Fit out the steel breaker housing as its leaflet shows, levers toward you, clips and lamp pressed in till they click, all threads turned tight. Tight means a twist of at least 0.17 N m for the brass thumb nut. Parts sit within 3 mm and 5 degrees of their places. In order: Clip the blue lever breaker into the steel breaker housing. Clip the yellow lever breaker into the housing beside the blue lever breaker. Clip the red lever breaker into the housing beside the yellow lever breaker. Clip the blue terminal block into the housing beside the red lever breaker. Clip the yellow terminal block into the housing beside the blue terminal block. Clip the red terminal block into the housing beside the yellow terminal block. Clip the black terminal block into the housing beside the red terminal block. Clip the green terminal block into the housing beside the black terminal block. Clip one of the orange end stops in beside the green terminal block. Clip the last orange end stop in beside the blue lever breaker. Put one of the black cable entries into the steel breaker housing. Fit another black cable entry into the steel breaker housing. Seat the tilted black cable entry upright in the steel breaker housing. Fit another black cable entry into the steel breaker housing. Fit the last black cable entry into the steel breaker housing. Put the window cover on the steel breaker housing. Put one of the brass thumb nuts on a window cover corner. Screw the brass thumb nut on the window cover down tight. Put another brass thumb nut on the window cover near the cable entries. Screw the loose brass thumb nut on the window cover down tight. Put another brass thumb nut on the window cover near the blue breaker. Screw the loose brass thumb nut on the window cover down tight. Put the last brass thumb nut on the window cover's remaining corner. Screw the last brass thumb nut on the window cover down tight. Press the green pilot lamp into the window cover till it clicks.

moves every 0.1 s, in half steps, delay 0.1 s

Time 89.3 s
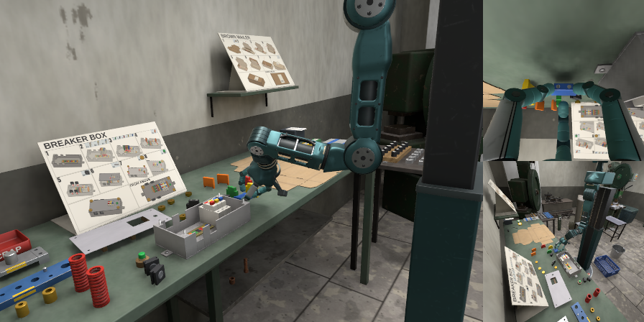C515 R502594496453577544413467464031t500474652i523513652m482510651e576553447

hold
hold
hold
R498480500501498496500
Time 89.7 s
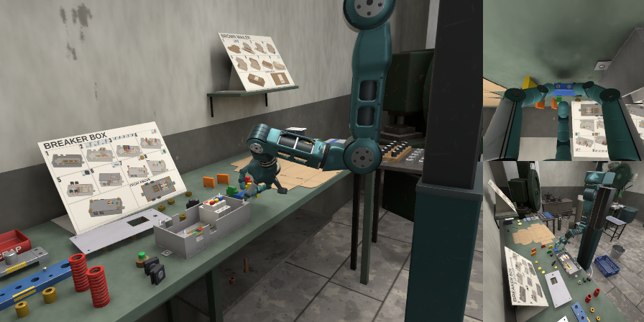C515 R502594496453577544413467464031t500474652i523513652m482510651e576553447

R496462503502492491500
R499462506501484482500
R504474509500474469500
R508488511500466457500t500504498i495496498m501500499
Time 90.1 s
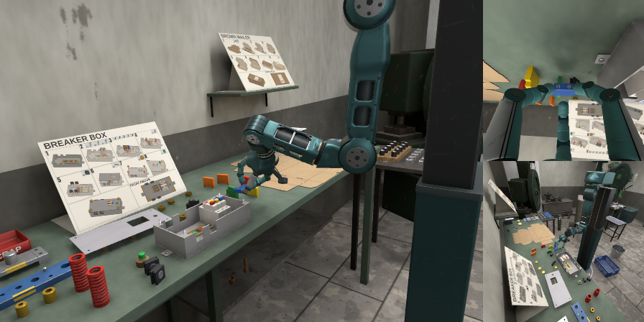C515 R502587497459582539414479453031t500474652i523513652m482510651e572553448

R512498512501464451500t500505498i494495498m502499499
R516502511498464447500t500506498i493495497m503498499
R518500511498462447500t500507498i491494497m504498499
R518492509498462447500t500508497i490493496m504498498
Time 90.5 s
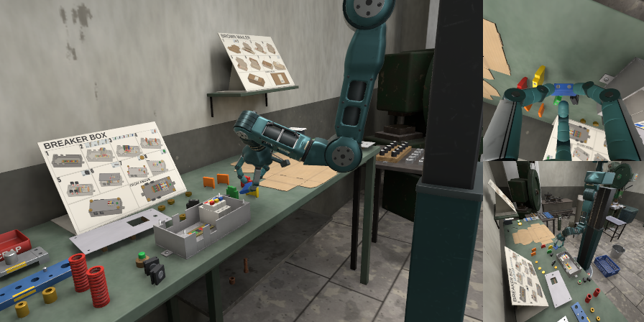C515 R506587500482594530428508432029t500475652i522513652m485509649e564552451

R515484505500462447500t500509497i489492495m504498498
R513478502500462447500i489493495
R512476500498462447500i489493495
R512478500498464445500i489493495
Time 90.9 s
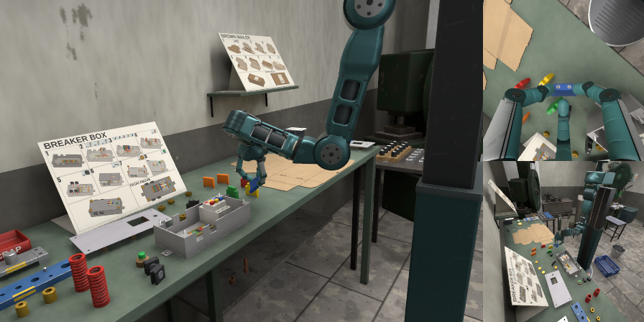C515 R510583500511595529457530415026t500475652i522513652m489507648e557551452

R512480500500466445500
R512482498500468445500
R514484499500470445500t500507497i491493496m499501501
R512486500500472447500t500504498i495495497m495503502
